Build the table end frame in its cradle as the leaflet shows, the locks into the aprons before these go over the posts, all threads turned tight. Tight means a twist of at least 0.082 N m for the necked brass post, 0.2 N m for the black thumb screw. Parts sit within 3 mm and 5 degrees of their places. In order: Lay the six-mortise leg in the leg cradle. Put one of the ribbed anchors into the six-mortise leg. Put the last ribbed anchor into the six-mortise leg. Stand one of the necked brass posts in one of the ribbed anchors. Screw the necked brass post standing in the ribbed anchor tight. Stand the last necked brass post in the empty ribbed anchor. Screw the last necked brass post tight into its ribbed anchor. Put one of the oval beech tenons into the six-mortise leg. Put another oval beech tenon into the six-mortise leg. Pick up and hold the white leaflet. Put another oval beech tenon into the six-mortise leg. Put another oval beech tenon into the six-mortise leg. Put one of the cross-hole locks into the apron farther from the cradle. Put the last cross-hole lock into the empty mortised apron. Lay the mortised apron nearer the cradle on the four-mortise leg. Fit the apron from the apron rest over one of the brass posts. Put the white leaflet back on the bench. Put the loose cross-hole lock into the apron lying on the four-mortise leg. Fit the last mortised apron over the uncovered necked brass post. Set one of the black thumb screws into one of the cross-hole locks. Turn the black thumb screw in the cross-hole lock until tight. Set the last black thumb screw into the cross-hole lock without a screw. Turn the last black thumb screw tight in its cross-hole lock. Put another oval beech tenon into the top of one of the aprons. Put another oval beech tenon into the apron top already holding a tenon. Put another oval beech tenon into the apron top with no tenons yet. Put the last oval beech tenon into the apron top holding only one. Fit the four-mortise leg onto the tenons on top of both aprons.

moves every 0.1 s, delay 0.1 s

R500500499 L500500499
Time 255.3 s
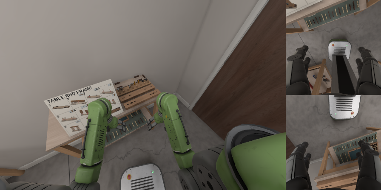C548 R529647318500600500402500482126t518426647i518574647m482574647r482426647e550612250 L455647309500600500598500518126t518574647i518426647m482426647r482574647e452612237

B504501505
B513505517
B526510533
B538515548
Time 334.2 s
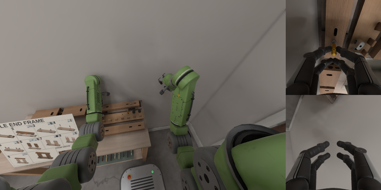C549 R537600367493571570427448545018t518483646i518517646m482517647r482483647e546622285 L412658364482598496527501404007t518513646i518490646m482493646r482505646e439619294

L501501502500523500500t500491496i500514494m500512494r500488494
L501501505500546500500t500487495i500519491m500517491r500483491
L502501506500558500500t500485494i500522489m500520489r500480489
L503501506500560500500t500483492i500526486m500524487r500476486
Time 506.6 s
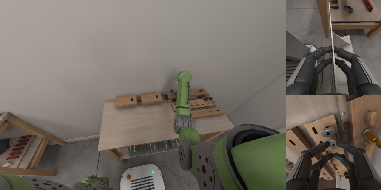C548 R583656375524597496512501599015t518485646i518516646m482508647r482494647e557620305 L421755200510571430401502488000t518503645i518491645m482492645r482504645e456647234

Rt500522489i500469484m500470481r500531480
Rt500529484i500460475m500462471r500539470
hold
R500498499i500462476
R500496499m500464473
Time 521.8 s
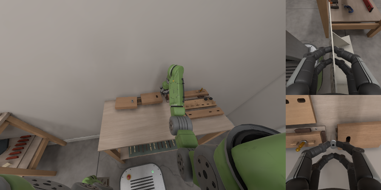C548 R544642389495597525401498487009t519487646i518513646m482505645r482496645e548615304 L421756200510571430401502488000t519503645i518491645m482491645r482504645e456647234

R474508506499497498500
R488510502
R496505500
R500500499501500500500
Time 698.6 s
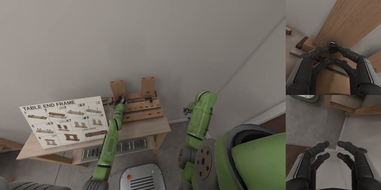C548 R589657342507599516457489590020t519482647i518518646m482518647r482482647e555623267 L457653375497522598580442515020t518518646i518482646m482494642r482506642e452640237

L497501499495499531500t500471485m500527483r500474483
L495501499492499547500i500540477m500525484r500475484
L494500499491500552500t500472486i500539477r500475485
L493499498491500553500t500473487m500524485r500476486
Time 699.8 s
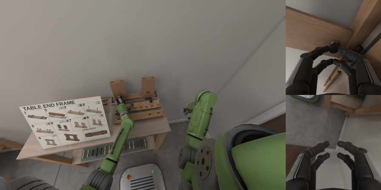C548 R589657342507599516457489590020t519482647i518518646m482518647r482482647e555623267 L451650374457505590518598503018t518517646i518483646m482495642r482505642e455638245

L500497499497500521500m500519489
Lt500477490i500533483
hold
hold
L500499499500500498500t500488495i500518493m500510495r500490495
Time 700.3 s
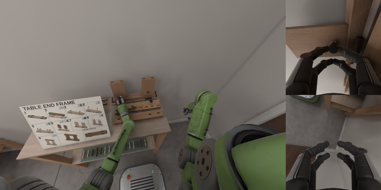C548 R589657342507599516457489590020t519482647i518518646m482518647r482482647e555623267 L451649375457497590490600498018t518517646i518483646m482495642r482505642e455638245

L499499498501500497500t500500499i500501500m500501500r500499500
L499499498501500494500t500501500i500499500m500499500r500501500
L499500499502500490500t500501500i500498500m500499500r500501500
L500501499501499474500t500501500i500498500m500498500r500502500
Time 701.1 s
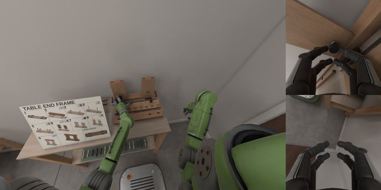C548 R589657342507599516457489590020t519482647i518518646m482518647r482482647e555623267 L451651374460520590552586504028t518522646i518479647m482491643r482509643e454636244

L503504499508496450500t500499500m500491503r500509503
L504502500509496450500m500490503r500510503
L505501500509496450500m500492502r500508502
L505501500510496450500t500501500m500495501r500505501
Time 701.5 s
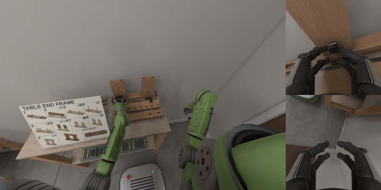C548 R589656342507599516457489590020t519482647i518518646m482518647r482482647e555622267 L453652375474533591594529516029t518522646i518477647m482482645r482518645e453636243

L505501500512497451500m500497501r500503501
L505500500514498451500r500502501
L505500500515499455500
L503499500510499471500
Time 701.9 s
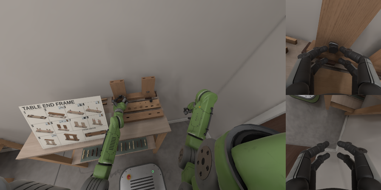C548 R589656342507599516457489590020t519482647i518518646m482518647r482482647e555622267 L456652375493527596589458519030t518523646i518477647m482478646r482522646e452638239

L501499499504500488500
L500499499501500498500
hold
L500499499
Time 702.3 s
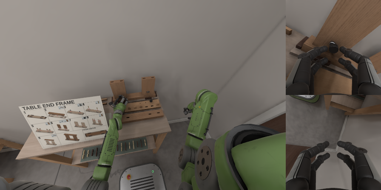C548 R589656342507599516457489590020t519482647i518518646m482518647r482482647e555622267 L457652375496522598580442516030t518523646i518477647m482478647r482522647e452639237

hold
hold
Lt500496500i500506500m500505500r500495500
hold
L499499500t500496500m500505500r500495500
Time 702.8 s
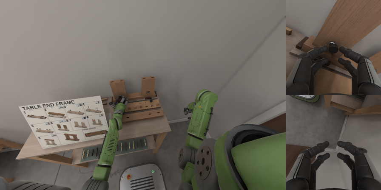C548 R589656342507599516457489590020t519482647i518518646m482518647r482482647e555622267 L457652376496522598580442516026t518521646i518479647m482479647r482521647e452639237

Lt500496500i500501499m500505500r500495500
Lt500495498i500510496m500508497r500492497
Lt500483493i500526488m500523489r500477489
Lt500474486i500539478m500534479r500466479
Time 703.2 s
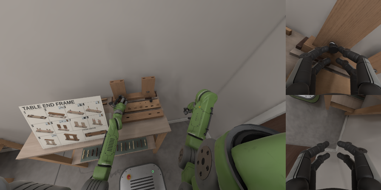C548 R589656342507599516457489590020t519482647i518518646m482518647r482482647e555622267 L457652376496522598580442516021t518519646i518481646m482487645r482513645e452639238

Lt500472485i500541475m500530480r500470480
L499500499498500511500t500472485i500541475m500526483r500473483
L496501499495500531500i500540476m500526484r500474484
L494501499492500546500t501473486
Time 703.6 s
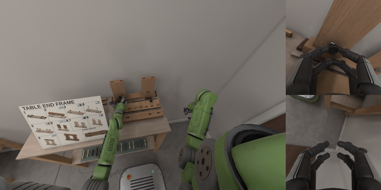C548 R589656342507599516457489590020t519482647i518518646m482518647r482482647e555622267 L456652376494523597586451517018t518517645i518483646m482495641r482505641e452639238

L494500499491500552500r500475484
L494499498490500553500i500539477m500525484r500475484
L494498498491500552500t500474487i500539478m500524485r500476485
L494496499491500552500
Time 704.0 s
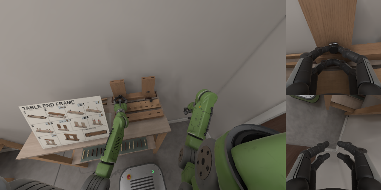C548 R589656342507599516457489590020t519482647i518518646m482518647r482482647e555622267 L453653375476525594595524518018t519517645i518483646m482495642r482505642e453638241

L495495499491500552500i500538479m500523486r500477486
L496495499490500552500t500475488
L496494499491500552500i500537479
L497494499491500552500
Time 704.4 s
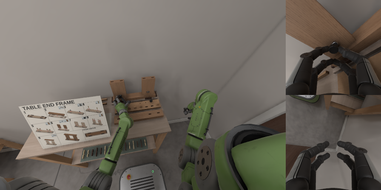C548 R589656342507599516457489590020t519482647i518518646m482518647r482482647e555622267 L451651375460514591553584510018t519517645i518483646m482495642r482505642e454637244

L498494499491500552500i500537480
L499495499493500541500
L500497499496500521500
L500499499499500506500
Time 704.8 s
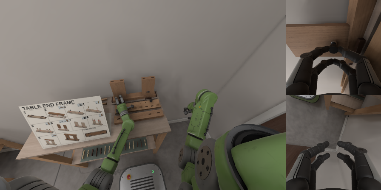C548 R589656342507599516457489590020t519482647i518518646m482518647r482482647e555622267 L450648375457498590492600498018t519517645i518483646m482495642r482505642e455638246

hold
Lm500522487r500478487
hold
L500499499500500499500t500487495i500520492m500512494r500488494
L500499499501500497500t500501500i500501500m500501500r500499500
L500499498501500495500i500499500m500499500r500501500
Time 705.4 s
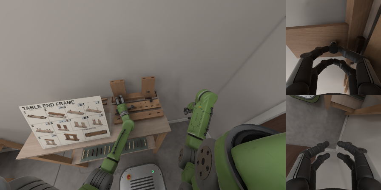C548 R589656342507599516457489590020t519482647i518518646m482518647r482482647e555622267 L451648375457498590491600498019t519518646i518483646m482495642r482505642e455638246

L499500499501500493500t500501500i500498500m500499500r500501500
L499501499501499483500t500501499i500498499m500499499r500501499
L500502499501499466500t500502500i500498500m500498500r500502500
L501503499502498453500t500502500i500497500m500498500r500502500
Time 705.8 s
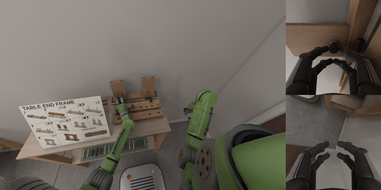C548 R589656342507599516457489590020t519482647i518518646m482518647r482482647e555622267 L450649375456502590504600500024t518520646i518481646m482493642r482507643e455637245

L502503499504497449500m500497500r500503500
L502503499506497449500m500494501r500506501
L503504499507496450500m500490503r500510503
L504503500508496450500m500490503r500510503
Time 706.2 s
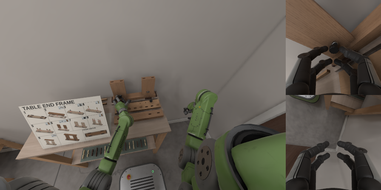C548 R589656342507599516457489590020t519482647i518518646m482518647r482482647e555622267 L451651375463525590566575507028t518522646i518478646m482489642r482510643e454635244

L505502500509496450500m500492503r500508503
L505501499510496450500t500500501m500495502r500505502
L505500500511496451500m500497501r500503501
L505500500513497451500
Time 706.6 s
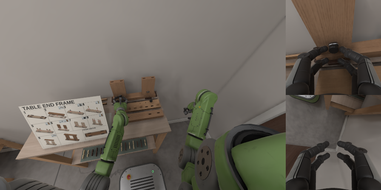C548 R589656342507599516457489590020t519482647i518518646m482518647r482482647e555622267 L454652375479534592598511518029t518522646i518478646m482479646r482521646e453636242

L505500501515498451500r500501500
L503499500513499461500m500499500
L501499499507500480500
L500499499
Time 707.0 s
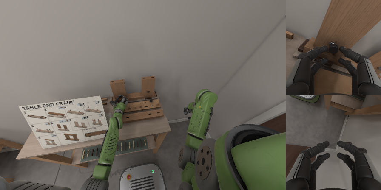C548 R589656342507599516457489590020t519482647i518518646m482518647r482482647e555622267 L456652376495523597583446517028t518522647i518478646m482478646r482522646e452638238

L500500499501500500500
hold
hold
L500499499
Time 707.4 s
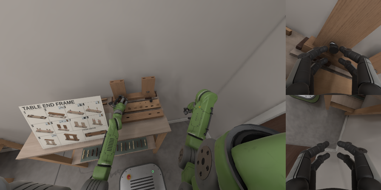C548 R589656342507599516457489590020t519482647i518518646m482518647r482482647e555622267 L456652376496521598580442516028t518522647i518478646m482477646r482522646e452639238

Lt500494500i500504500m500505500r500495500
L501499499
Lt500494499i500504500
Lt500500499i500501500m500505500r500495500
Lt500493498i500508498m500507498r500493498
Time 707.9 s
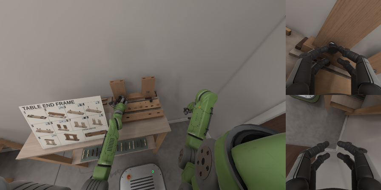C548 R589656342507599516457489590020t519482647i518518646m482518647r482482647e555622267 L457652376496521598580442515022t518518647i518480647m482481646r482518646e452639238

Lt500482493i500524490m500522490r500478490
Lt500472486i500537480m500533480r500467480
Lt500472485i500538478m500529482r500471482
L498500499498500511500t500474487i500535481m500521488r500479488
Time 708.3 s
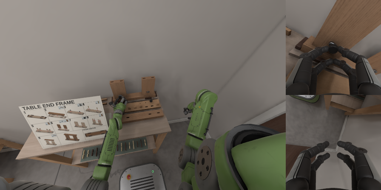C548 R589656342507599516457489590020t519482647i518518646m482518647r482482647e555622267 L457652376496521598580442515018t518516646i518482646m482494641r482505642e452639238

L496501499494500531500t500477489i500533484m500518491r500482491
L494502499492501546500t500478490i500531485m500517492r500483492
L493501498491500552500t500479491i500530486m500516492r500484492
L493499498491500552500t500480492i500528487m500514493r500486493
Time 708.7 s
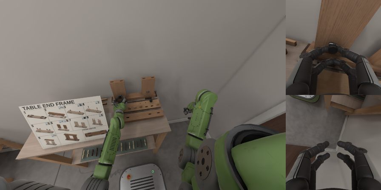C548 R589656342507599516457489590020t519482647i518518646m482518647r482482647e555622267 L455653376488525596596476518018t519516646i518482646m482495642r482505642e452638239

L494498499490500552500t500481492i500526488m500513493r500487493
L494497499490500552500t500482493i500525490m500511495r500489495
L494495499491500552500t500484494i500523491m500509496r500491496
L495494499491500552500t500485494i500521491m500508496r500492496
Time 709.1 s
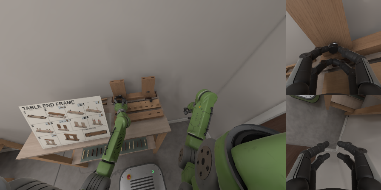C548 R589656342507599516457489590020t519482647i518518646m482518647r482482647e555622267 L452653375470523592585550515018t519516647i518482646m482494642r482505642e453637242

L496494499491500552500t500486494i500520492m500507497r500493497
L497493499491500552500t500487495i500518493m500505498r500495498
L498493499492500552500i500517494m500504498r500496498
L499494499494500541500t500488495i500516494
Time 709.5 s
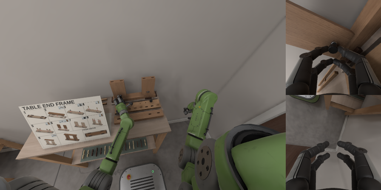C548 R589656342507599516457489590020t519482647i518518646m482518647r482482647e555622267 L451650375458508590528596504019t519516647i518482646m482494643r482506643e455636245

L500496499497500521500m500503498r500497498
Lt499488496m500503499
hold
Lt500487495i500518493m500506498r500494498
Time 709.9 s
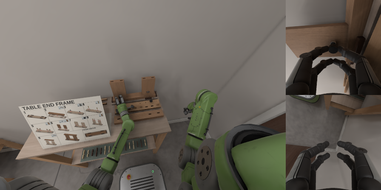C548 R589656342507599516457489590020t519482647i518518646m482518647r482482647e555622267 L450648375457498590490600498019t519517647i518481647m482493643r482506643e455637246

Lt500493498i500509497m500503499r500497499
L500499499501500498500t501500500i500500501m500500499r500500501
L500499498501500496500t500501500i500499500m500499500r500501500
L500500499501500493500t500501500i500498500m500498500r500502500
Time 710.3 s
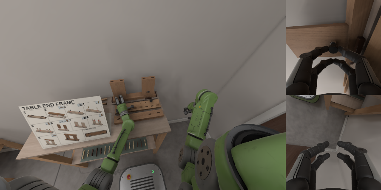C548 R589656342507599516457489590020t519482647i518518646m482518647r482482647e555622267 L451648375457498590492600498020t518518647i518481647m482493643r482506643e455637246

L500501499501499482500t500501499i500498499m500498500r500503499
L500502499501498466500t500502499i500497500m500497500r500503500
L501503499502498454500t500504499i500496500m500491502r500510502
L502504499504498449500i500498500m500489503r500511503
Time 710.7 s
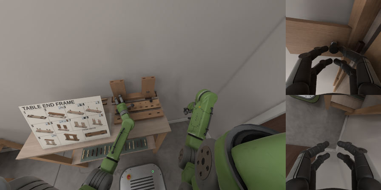C548 R589656342507599516457489590020t519482647i518518646m482518647r482482647e555622267 L451649375456508590518598500026t518521647i518479647m482491643r482509643e455636245

L502504498506497449500t500502500m500490503r500510503
L503503499507496449500t500499500m500493502r500507502
L504503500508496450500t500499500
L504503500509496450500
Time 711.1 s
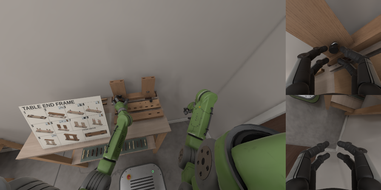C548 R589656342507599516457489590020t519482647i518518646m482518647r482482647e555622267 L452652375467529590578561509031t518524647i518477647m482480646r482520646e454634244

L505502500510496450500
L505501500511496450500m500499500r500501500
L505499500513497451500
L505499500515498451500
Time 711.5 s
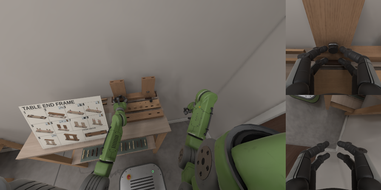C548 R589656342507599516457489590020t519482647i518518646m482518647r482482647e555622267 L455653375484533593598493519030t518523647i518477647m482478646r482522646e452635241

L504499500513499462500
L501500499507500480500
L500499499
hold
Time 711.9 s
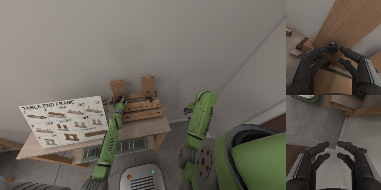C548 R589656342507599516457489590020t519482647i518518646m482518647r482482647e555622267 L457652376497522598580442515030t518523647i518477647m482477646r482523647e452638238

hold
Lt500495500i500505500m500505500r500495500
hold
L499500499t500495500i500505500r500495500
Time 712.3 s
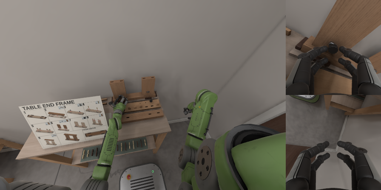C548 R589656342507599516457489590020t519482647i518518646m482518647r482482647e555622267 L457652376497521598580442515026t518521647i518479647m482479646r482521647e452638238

Lt500495500i500500499m500505500r500495500
Lt500493497i500510496m500508497r500492497
L500500499t500482492i500525489m500523489r500477489
Lt500473486i500538479m500534480r500467480
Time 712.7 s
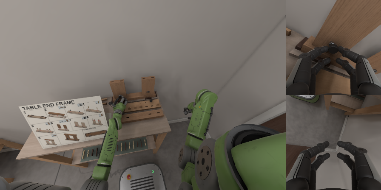C548 R589656342507599516457489590020t519482647i518518646m482518647r482482647e555622267 L457652376497521598580442515021t518518647i518481646m482487645r482513645e452638238

Lt500474486i500538479m500527483r500473483
L498500498498500511500t500474487i500537480m500523487r500477487
L496501498495500531500i500536481m500521488r500478488
L495501498492500546500t500475488i500535482m500520489r500479489
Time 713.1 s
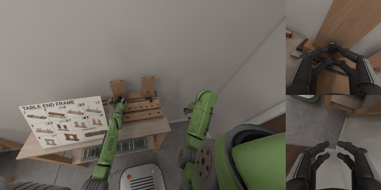C548 R589656342507599516457489590020t519482647i518518646m482518647r482482647e555622267 L456652376495523597586452516018t519517646i518482646m482495641r482505641e452638238

L494500498491500552500t500476489i500534483r500480489
L493499498490500553500t500477489i500533484m500519490r500481489
L494498498491500552500t500478490i500532485m500518490r500483490
L494497499491500552500t499479490i500530486m500517491r500484491
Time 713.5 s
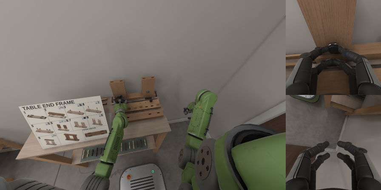C548 R589656342507599516457489590020t519482647i518518646m482518647r482482647e555622267 L453653375476526594595524517018t519516646i518482646m482495642r482505642e452636241

L495495499491500552500t499480491i500530486m500516492
L495494499491500552500i500529487m500515492r500485492
L496493499491500552500r500486492
L498493499491500552500t500481491i500528487
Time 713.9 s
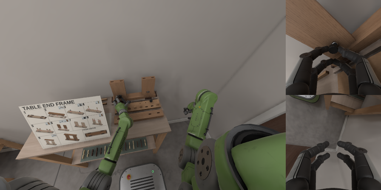C548 R589656342507599516457489590020t519482647i518518646m482518647r482482647e555622267 L451651375461515591553584509019t518516646i518482646m482494642r482505642e454636244

L499493499491500552500t500481492m500514493r500486493
L499494499493500541500
L500496499497500521500
hold
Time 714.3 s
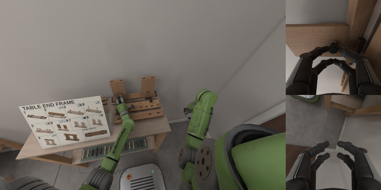C548 R589656342507599516457489590020t519482647i518518646m482518647r482482647e555622267 L450648375456499590492600498019t518517646i518482646m482494642r482505642e455636246

L500499499500500500500i500527488m500513493r500487493
Lt500481492i500526488
Lt500482492i500526489
L500499498501500499500t500491496i500514495m500507497r500494497
L500500498501500498500t499500500i500501500m500501500r500499500
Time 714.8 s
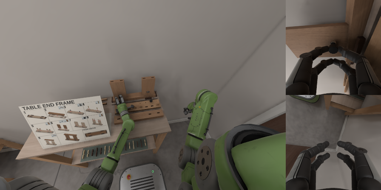C548 R589656342507599516457489590020t519482647i518518646m482518647r482482647e555622267 L450648375456498590491600497019t519517646i518482646m482494642r482505642e455636246

L499500498501500496500t500501500i500499500m500499500r500501500
L499500498501500493500t500501500i500498500m500498500r500501500e500503499
L499501499501500482500t500501500i500498500m500498500r500502500
L500502499501499466500t500501500i500497500m500498500r500502500
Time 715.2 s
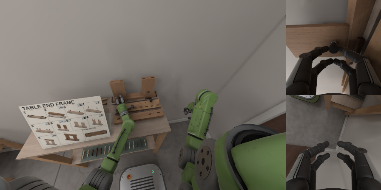C548 R589656342507599516457489590020t519482647i518518646m482518647r482482647e555622267 L450648375456500590496600499023t518520647i518481647m482493643r482507643e455636246

L500502499502498454500t500504500i500496500m500491502r500510502
L502504499504497449500i500498500m500489503r500512503
L503504499506497449500m500489503r500511503
L504504499507496449500t500499500m500492502r500507502
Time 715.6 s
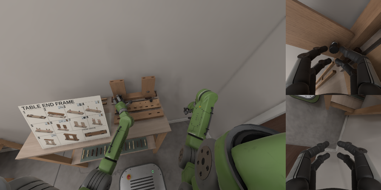C548 R589655342507599516457489590020t519482647i518518646m482518647r482482647e555622267 L451650375460521589552586503030t518523647i518477647m482486644r482515644e454634245

L504502500508496450500t500499500r500504501
L504502500509496450500
L504502499510496450500r500502500
L505501500511496450500
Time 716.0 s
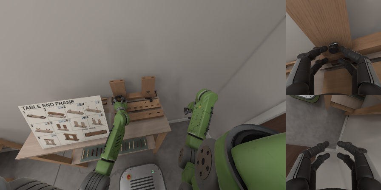C548 R589655342507599516457489590020t519482647i518518646m482518647r482482647e555622267 L453652375475533591594529515030t518523647i518477647m482478646r482521646e453634242

L505500500513497451500m500499500
L505499501515498451500
L504499500513499462500
L502499499507500480500
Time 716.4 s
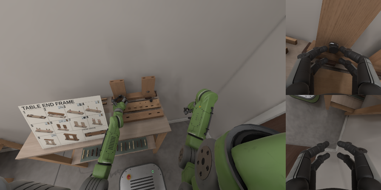C548 R589655342507599516457489590020t519482647i518518646m482518647r482482647e555622267 L456652376493527596589458518030t518523647i518477647m482478646r482523646e452636239

hold
L500500499
hold
hold
Lt500497500i500503500m500502500r500498500
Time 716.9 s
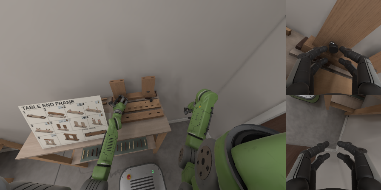C548 R589655342507599516457489590020t519482647i518518646m482518647r482482647e555622267 L457652376497522598580442515030t518523647i518477647m482477646r482523646e452637238

Lt500494500i500505500m500504500r500496500
Li500505500m500504500r500496500
Lt500494500i500505500m500504500r500496500
Lt500500499i500501500m500504500r500496500
L499500499m500504500r500496500
